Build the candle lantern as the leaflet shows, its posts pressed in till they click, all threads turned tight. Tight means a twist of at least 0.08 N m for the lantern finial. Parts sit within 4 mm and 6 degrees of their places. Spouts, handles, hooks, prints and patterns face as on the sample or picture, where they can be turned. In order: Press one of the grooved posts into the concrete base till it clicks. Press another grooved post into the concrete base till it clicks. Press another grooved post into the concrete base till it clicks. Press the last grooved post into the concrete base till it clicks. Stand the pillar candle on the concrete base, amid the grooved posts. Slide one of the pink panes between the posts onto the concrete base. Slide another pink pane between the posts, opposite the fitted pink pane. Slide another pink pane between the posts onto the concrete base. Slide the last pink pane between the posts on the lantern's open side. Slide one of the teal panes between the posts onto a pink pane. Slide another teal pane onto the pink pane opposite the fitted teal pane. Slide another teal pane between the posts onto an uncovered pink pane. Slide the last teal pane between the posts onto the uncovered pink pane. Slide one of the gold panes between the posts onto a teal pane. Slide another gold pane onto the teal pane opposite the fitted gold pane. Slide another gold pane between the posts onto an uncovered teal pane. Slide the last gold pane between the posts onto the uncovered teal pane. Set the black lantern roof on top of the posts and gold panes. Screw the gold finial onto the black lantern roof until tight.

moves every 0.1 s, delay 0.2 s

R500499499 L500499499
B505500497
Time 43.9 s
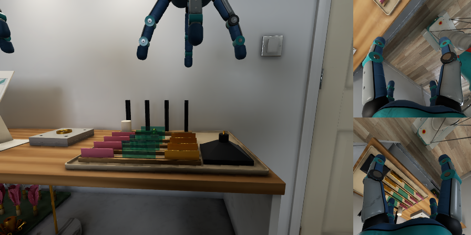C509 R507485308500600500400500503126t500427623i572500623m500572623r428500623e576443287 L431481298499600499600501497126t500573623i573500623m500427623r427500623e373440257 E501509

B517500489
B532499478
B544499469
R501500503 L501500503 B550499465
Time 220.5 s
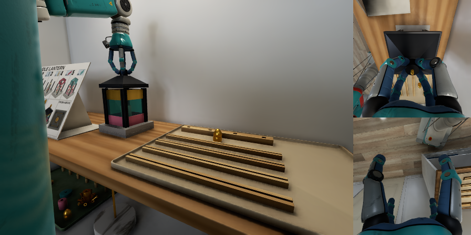C513 R593483218500600500486500599126t500427623i572500623m500572623r428500623e609443148 L454489400500600498477502597021t500517622i516500623m500483623r482500622e419454341 E551512

L500502499i470497480r530497480
L499501499i470497480r530497480
Li470497480r530497480
Li470497480r530497480
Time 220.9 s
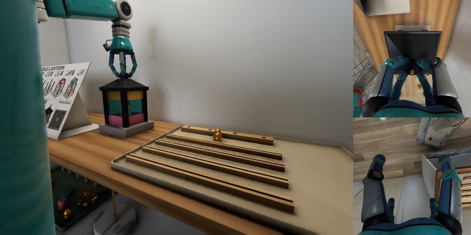C513 R593484218500600500486500599126t500427623i572500623m500572623r428500623e609443148 L454491400500600498477502597021t500517622i516500623m500483623r482500622e418454340 E551512

Li470497480r530497480
Li470497480r530497480
Lt500485491i476498486m500525485r524498486
L500500500t500495497i491499496m500509496r509499496
Lt500501500i501500500m500499500r499500500
Lt500502500i502500500m500498500r498500500
L499497500t500503500i503500500m500497500r497500500
L499488499t500504500i503500500m500496500r496500500
L500475498t500509501i510500500m500490500r492500500
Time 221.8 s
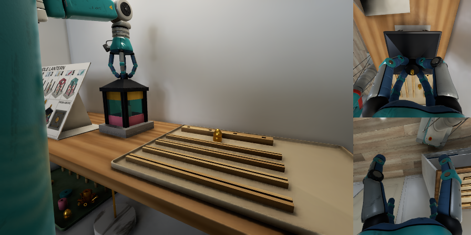C513 R593484218500600500486500599126t500427623i572500623m500572623r428500623e609443148 L454492401500600498477502597026t500520622i519500623m500480623r480500623e418454340 E551512

L504462495t500507501i509500500m500492500
L510459490t500503500i505500500m500496500r497500500e512491503
L525482479
L539511469t500499500
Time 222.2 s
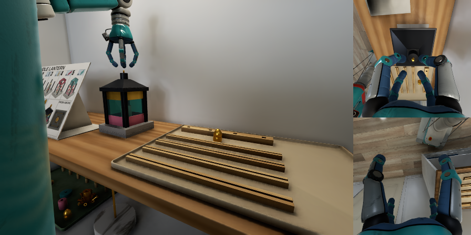C513 R593483218500600500486500599126t500427623i572500623m500572623r428500623e609443148 L455480399500600498477502597041t500528623i527500623m500473623r473500623e421453341 E551512

L545528469500500500500
L548532473
L551533476500500500500
L552534477
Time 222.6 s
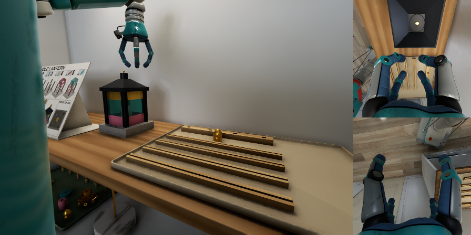C513 R593483218500600500486500599126t500427623i572500623m500572623r428500623e610443148 L469483389500600499477501597040t500527623i527500623m500473623r473500623e421452341 E551512

L552534479
L551533480
L552533480e534510513
L552532481
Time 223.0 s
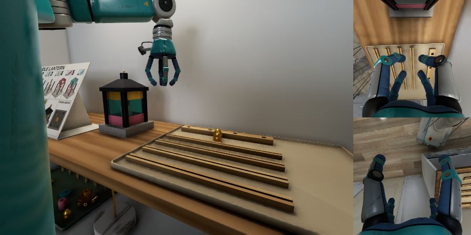C513 R593483218500600500486500599126t500427623i572500623m500572623r428500623e609443148 L492498378499600499477501597040t500527623i527500623m500473623r473500623e429456346 E551512

L553532483501500500500
L553532487
L550529492
L544526495
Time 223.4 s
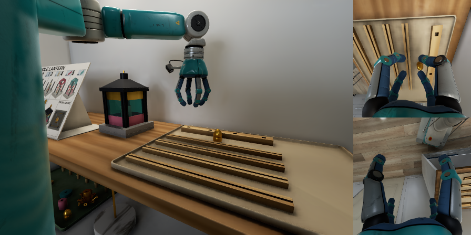C513 R593484218500600500486500599126t500427623i572500623m500572623r428500623e609443148 L518516369499600499477500597040t500527623i527500623m500473623r473500623e446462351 E551512

L529522497
L514518499
L503509500
hold
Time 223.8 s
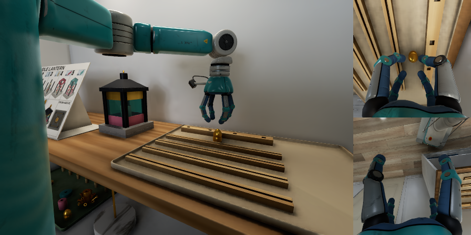C513 R593484218500600500486500599126t500427623i572500623m500572623r428500623e609443148 L535527367499600499477500597040t500527623i527500623m500473623r473500623e464470352 E551512

hold
L500505499
L501512499t500498500i498500500m500502500r502500500
L500516499t500496499i494500498m500507498r506500498
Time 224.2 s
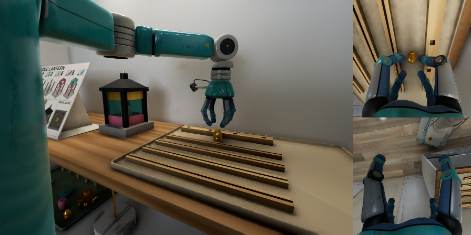C513 R593484218500600500486500599126t500427623i572500623m500572623r428500623e609443148 L535529367499600500477500597040t500527623i527500623m500473623r473500623e465471352 E551512

L499516499t500497500i497500500m500504500r502500500
L499513499t500496500i496500500m500505500r504500500
L499510499t500496501i497500501m500503501r502500501
L500505500t500496500i496500500m500504500r503500500
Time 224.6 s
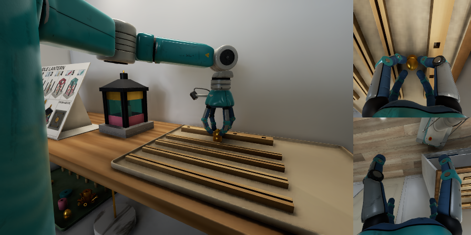C513 R593484218500600500486500599126t500427623i572500623m500572623r428500623e609443148 L536537367499600499477500597033t500523623i523500622m500477623r476500622e465474352 E551512

Lt500495500i496500500m500505500r504500500
Lt500495500i495500500m500505500r504500500
L499498499t500499500m500501500r504500500
Lt500501499i501500500r504500500
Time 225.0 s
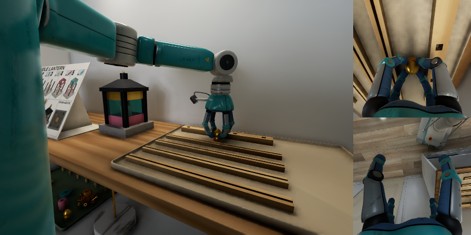C513 R593484218500600500486500599126t500427623i572500623m500572623r428500623e609443148 L536539367499600499477500597024t500519624i520500623m500481624r480500623e466476352 E551512

Lt500493496i491500496m500511495r508500496
L499497500t500486494i482500491m500520490r516500492
L499489500t500481491i475500486m500526485r522500487
L498480500501499500500
L489474503501493499500
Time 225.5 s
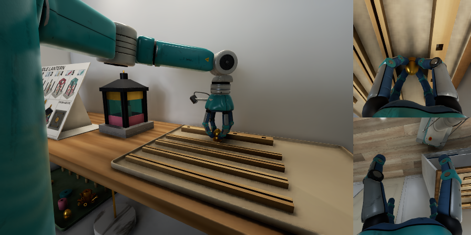C513 R593484218500600500486500599126t500427623i572500623m500572623r428500623e609443148 L536539367499600499477500597021t500517623i518500623m500482623r483500622e465476352 E551512

L477471508500486500500i478500487
L465468513499480500500t500484491
L457466517500476500500
L452464519500475500500
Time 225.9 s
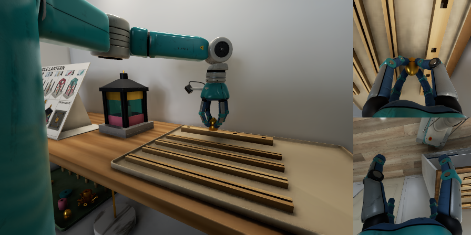C513 R593484218500600500486500599126t500427623i572500623m500572623r428500623e609443148 L531529369499600500466500594020t500516623i517500623m500483623r483500622e460471352 E551512

L451464518500475500500
L450464519500474500500
L451464519500474500500
L451464519500474500500
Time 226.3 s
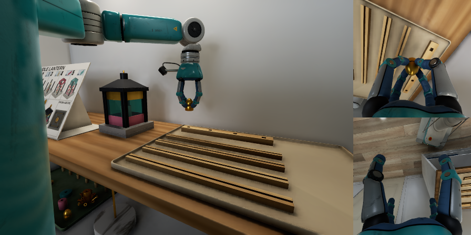C513 R593484218500600500486500599126t500427623i572500623m500572623r428500623e609444148 L511514377500600500434500575020t500516623i517500622m500483623r483500622e443463351 E551512

L451465519500475500500
L451464519499475500500
L452464518499475500500
L451465519500474501500
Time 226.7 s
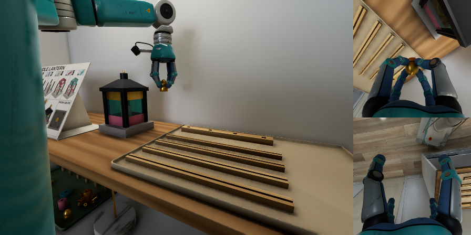C513 R593484218500600500486500599126t500427623i572500623m500572623r428500623e609444148 L489499386500600500410500543020t500516623i517500622m500483623r483500622e430457346 E551512

L451466519500474501500
L454467517500476500500
L458471515500478500500
L470483511500483501500
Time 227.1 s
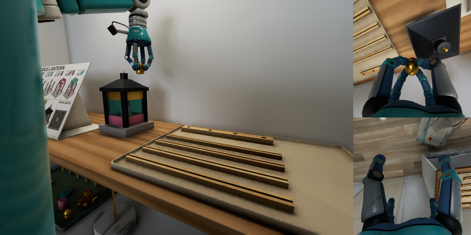C513 R593484218500600500486500599126t500427623i572500623m500572623r428500623e609444148 L468484395500600499400500505020t500516623i517500622m500483623r483500622e424453343 E551512

L482495507501488501500
L492504503501494501500
L497507501500498500500
L500505500
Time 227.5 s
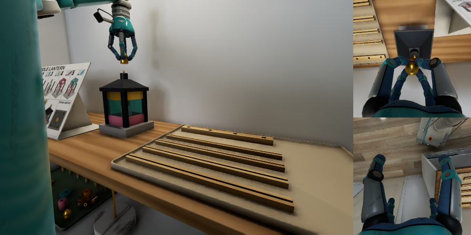C513 R593484218500600500486500599126t500427623i572500623m500572623r428500623e609444148 L455476400500600499402499479020t500516623i517500622m500483623r483500622e423452342 E551512

hold
L500499499
hold
hold
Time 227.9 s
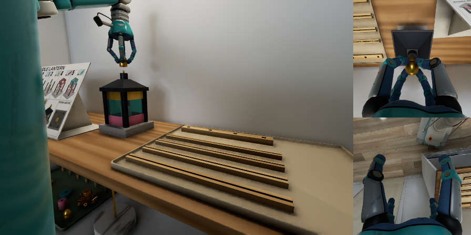C513 R593484218500600500486500599126t500427623i572500623m500572623r428500623e609443148 L454479401499600499403499477020t500516623i517500622m500483623r483500622e422452342 E551512

L500501501
L500503501
L500504501
L500503500
L500503499
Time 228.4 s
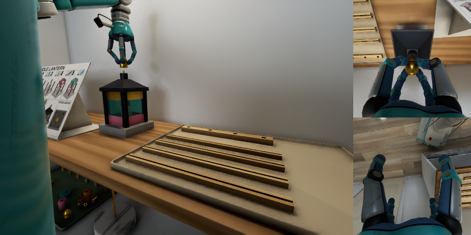C513 R593484218500600500486500599126t500427623i572500623m500572623r428500623e609443148 L454480401499600499403499477020t500516623i517500622m500483623r483500622e422452342 E551512

L499504499
L499505500
L499505500
L500504500
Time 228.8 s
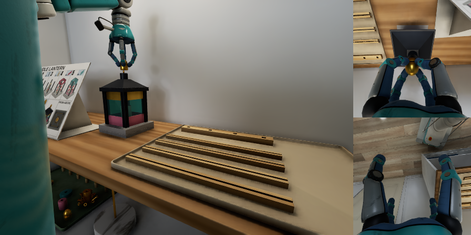C513 R593484218500600500486500599126t500427623i572500623m500572623r428500623e609443148 L454482401499600499403499477020t500516623i517500622m500483623r483500622e421453342 E551512

hold
Li477500486m501523486
hold
L500499500500504500500t500485493i479500488m501522488r519500490
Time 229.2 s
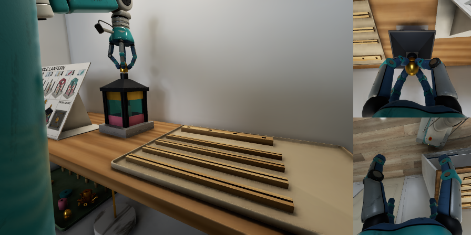C513 R593484218500600500486500599126t500427623i572500623m500572623r428500623e609444148 L454484401499600499403499477020t500516623i517500622m500483623r483500622e421453341 E551512

L500499500500523500500t500487494i481500490m501519490r517500491
L500499500501543500500t500488494i483500491m501518491r515500492
L500499500501551500500t500489495i484500492m501516492r514500493
L500499500500553500500i485500492m501515493r513500494
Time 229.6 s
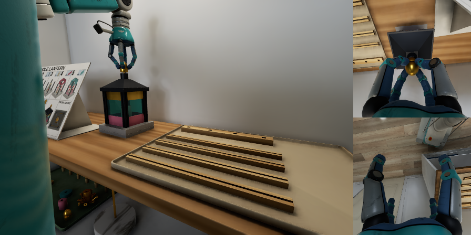C513 R593484218500600500486500599126t500427623i572500623m500572623r428500623e609444148 L454484401499600499400499492020t500517623i517500622m500483623r483500622e421453341 E551512

L500499500500554500500t500490495i486500493m501515493r512500494
L500499500500554500500m501514493
L500499500500554500500t500491496m501514494r511500495e500496498
L500499500500554500500m501514494
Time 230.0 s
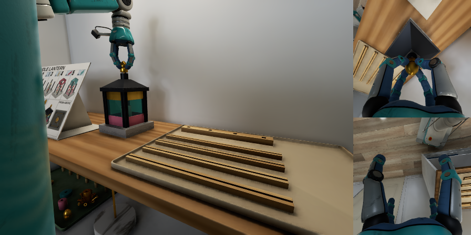C513 R593484218500600500486500599126t500427623i572500623m500572623r428500623e609443148 L454484401499600500424500565020t500517623i517500623m500483623r483500622e421453341 E551512

L500499500500555499500i487500494m501514494
L499499500500554500500m501514494
L499499500500554500500m501514494
L500499500500554500500m501514494
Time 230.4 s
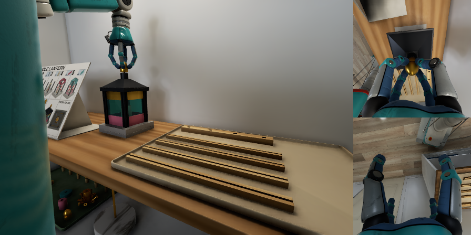C513 R593483218500600500486500599126t500427623i572500623m500572623r428500623e609443148 L454483401499600499496501600021t500517623i517500623m500483623r483500622e421452341 E551512

L500499500500554500500m501514494
L499499500500554499500m501514494
L499499500500553499500m501514494
L500499500501554500500m501514494
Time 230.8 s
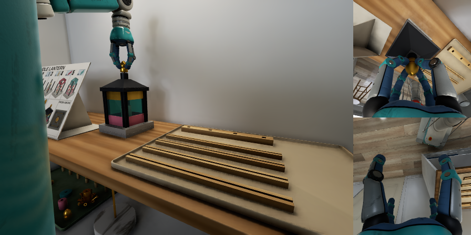C513 R593483218500600500486500599126t500427623i572500623m500572623r428500623e609443148 L454483401499600499571501571021t500517623i517500623m500483623r483500622e421453341 E551512

L500499500501555500500m501514494
L500499500500554500500m501514494
L499499500500553500500m502514494
L500499500500554500500m502513494
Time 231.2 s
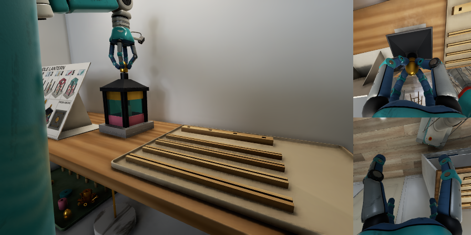C513 R593483218500600500486500599126t500427623i572500623m500572623r428500623e609443148 L454483401499600500600501497021t500517623i517500623m500483623r483500622e421453341 E551512

L500499500500555500500m502513494
L500499500499554500500m502513494
L500499500499554500500m502513494
L500499500500554500500m502513494
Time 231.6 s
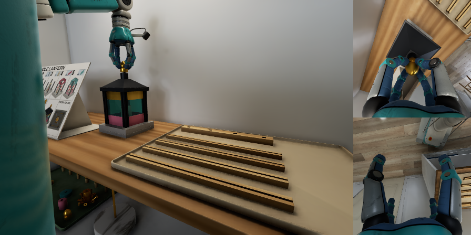C513 R593483218500600500486500599126t500427623i572500623m500572623r428500623e609443148 L454483401499600500566501425021t500517623i517500623m500483623r483500622e421453341 E551512

L500499500500554499500m502513494r511501495
L500499500500550499500m502513494r511501495
L500499500500531500500m502513494r511501495e500497499
L500499500500511500500m502513494r511501495
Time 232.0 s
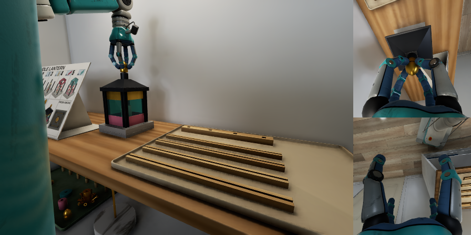C513 R593483218500600500486500599126t500427623i572500623m500572623r428500623e609443148 L454484401499600499491499400021t500517623i517500623m500483623r483500622e421454342 E551512

L500499500500502500500i487501494m502513494r511501495
Li488501494m502513494r511501495
Lt500493497i490501496m501510496r508501496
Lt500498499i497500499m500504499r503500499
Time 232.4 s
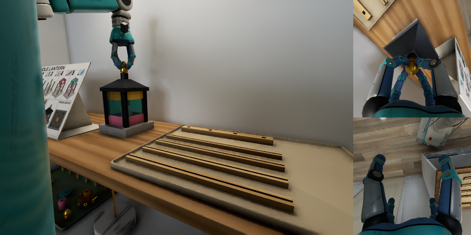C513 R593483218500600500486500599126t500427623i572500623m500572623r428500623e609443148 L454484401499600499463499407021t500517623i517500623m500483623r483500622e421453341 E551512

Lt500501500i501500500m500499500r499500500
L500498500500499500500t500502500i502500500m500498500r498500500
L500498500500494500500t500503500i503500500m500497500r497500500
L499499500500477500500t500503500i504500500m500496500r497500500
L499499499500458500500i503500500
L499499499500449500500t500502500m500497500r499500500
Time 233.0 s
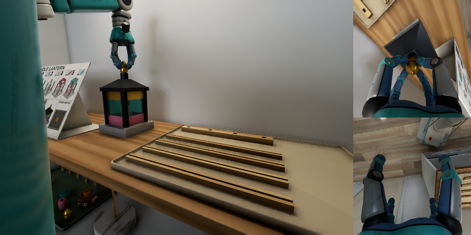C513 R593483218500600500486500599126t500427623i572500623m500572623r428500623e609443148 L454483401499600499472499404027t500521624i520500623m500480623r479500623e421453341 E551512

L499499500500446500500r499500500
L499499500500446500500
L500498499500446500500
L500498499500445500500
